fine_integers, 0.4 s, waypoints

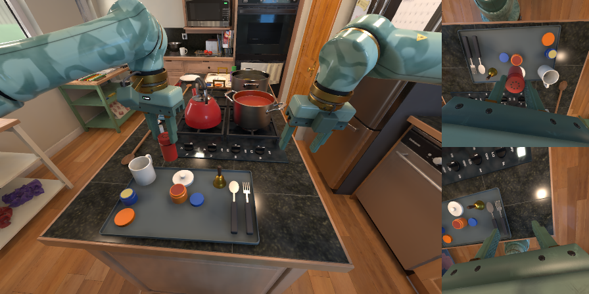R 419 -260 250, 12 5 -99, -22 -97 -8, 67. L 492 64 268, -1 0 -100, 48 88 0, 37. Base. Head -10 39. Camera 140 -15 502, 76 -13 -63, -17 -98 0
41915,-26013,25049,-30529,3439,-1830,6749,49180,6402,26788,-7799,-30346,15,3736,0,0,0,-1742,6809

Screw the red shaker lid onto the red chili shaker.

43414,-21173,25504,-29157,79,-4766,6749,51788,6449,31120,-4498,-31037,37,22,4,8,1,-1739,6809
